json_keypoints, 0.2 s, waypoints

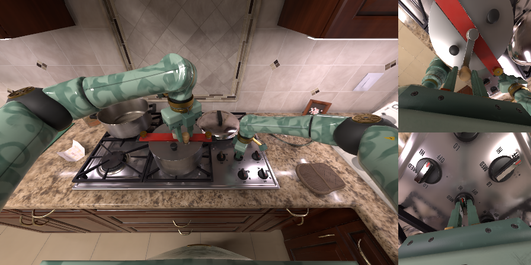R 512 -201 35, 0 1 -100, -86 51 0, 13. L 430 50 263, 1 0 -100, 60 -80 1, 31. Base. Head 0 45. Camera 111 1 596, 71 0 -71, 0 -100 0
{"right": {"points": [512.6, -202.2, 155.2, 526.6, -209.9, 35.2, 498.4, -193.1, 35.3]}, "left": {"points": [428.8, 50.5, 382.6, 445.1, 29.5, 262.8, 414.7, 70.5, 262.3]}, "base": [0.0, 0.0, 0.000], "head": [0.001, 0.785]}

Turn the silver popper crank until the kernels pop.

{"right": {"points": [514.2, -204.6, 155.7, 522.7, -209.4, 35.7, 505.6, -199.1, 35.7]}, "left": {"points": [416.5, 80.6, 382.1, 421.8, 56.0, 262.1, 411.2, 105.9, 262.2]}, "base": [-0.1, 0.1, 0.000]}
